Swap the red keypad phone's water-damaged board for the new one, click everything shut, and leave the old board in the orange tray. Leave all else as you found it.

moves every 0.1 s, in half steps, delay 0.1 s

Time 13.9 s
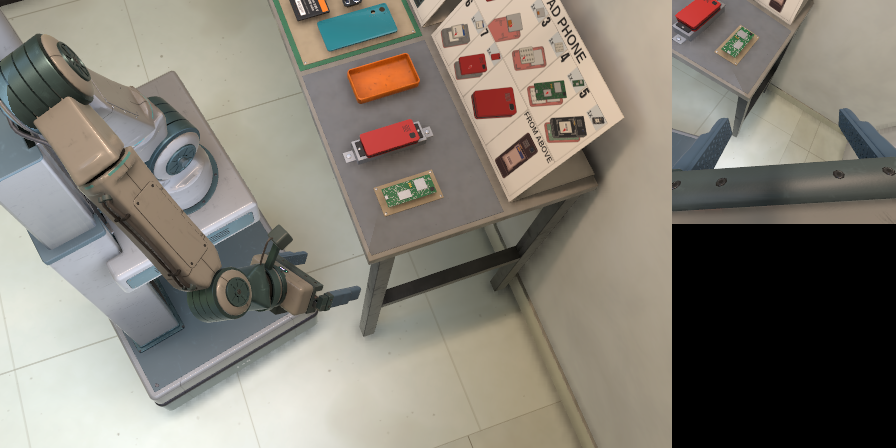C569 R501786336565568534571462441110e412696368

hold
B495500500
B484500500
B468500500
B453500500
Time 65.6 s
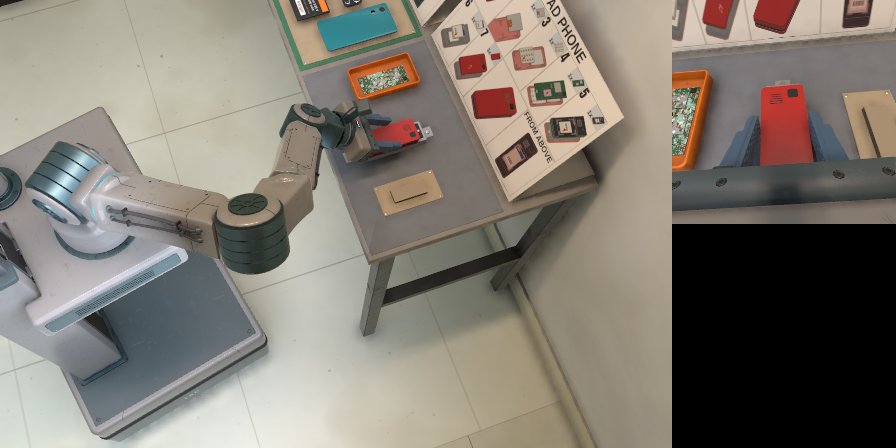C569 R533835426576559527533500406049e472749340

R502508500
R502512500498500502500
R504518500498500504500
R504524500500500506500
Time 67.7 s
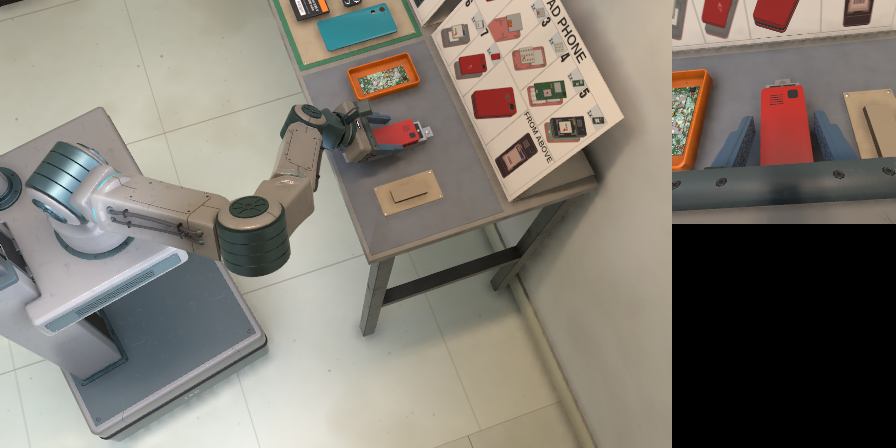C569 R534835426576559527533500406060e473750339

R465456488e471456488
R447456481500500500509e463452480
R435454476e457448477
R435458478500500500504e457450479
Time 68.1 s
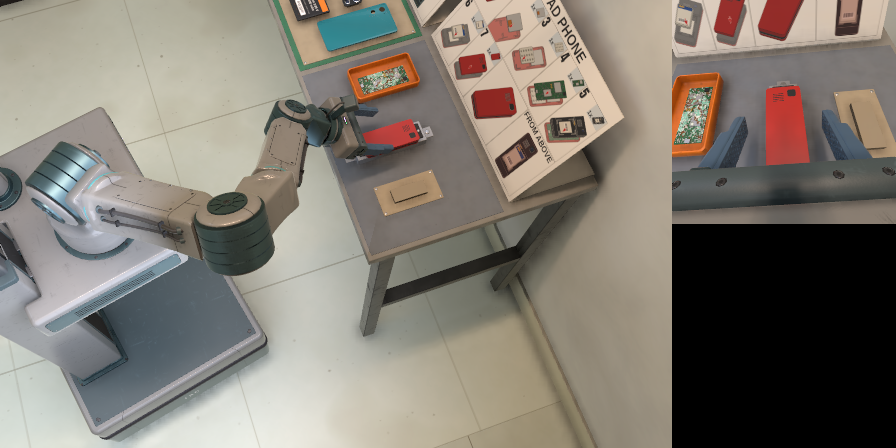C569 R527827424577558527533500406076e467741337

R447466481e463458486
R469480488e474474492
R486492495
hold
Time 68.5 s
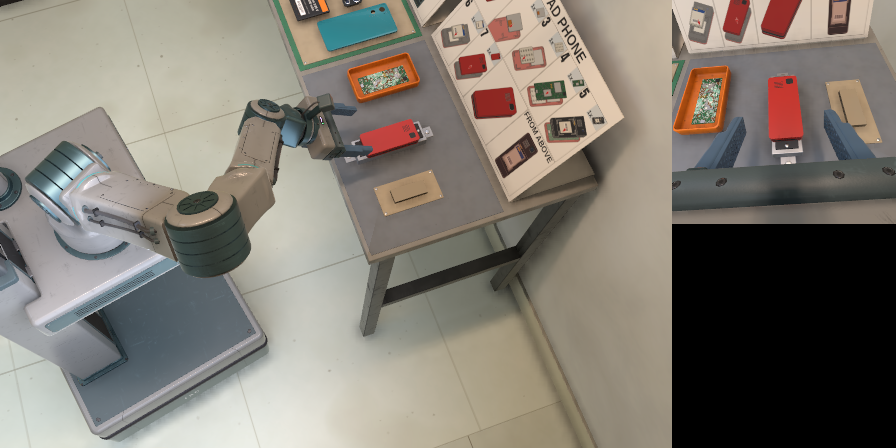C569 R516819420577558527533500406080e460733334

hold
R502500500
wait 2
R502500500
hold
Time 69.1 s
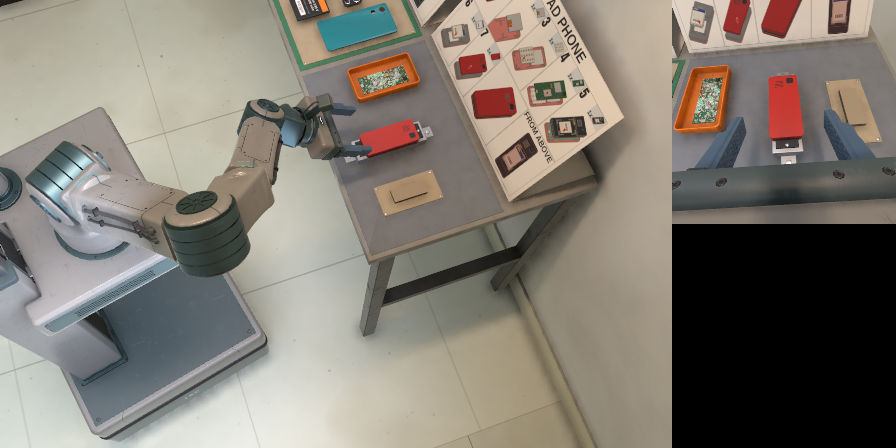C569 R516819420577558527533500406080e459732334

hold
hold
hold
hold
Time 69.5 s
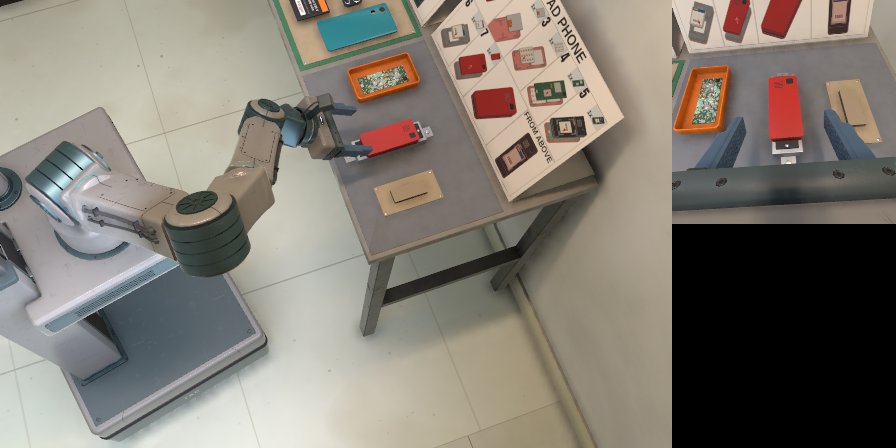C569 R516819420577558527533500406080e459733334

hold
hold
hold
hold
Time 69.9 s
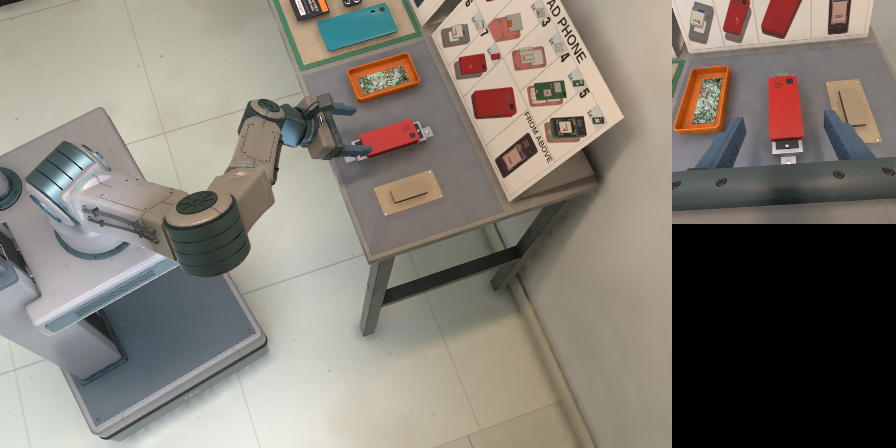C569 R516819420577558527533500406080e459733334

done
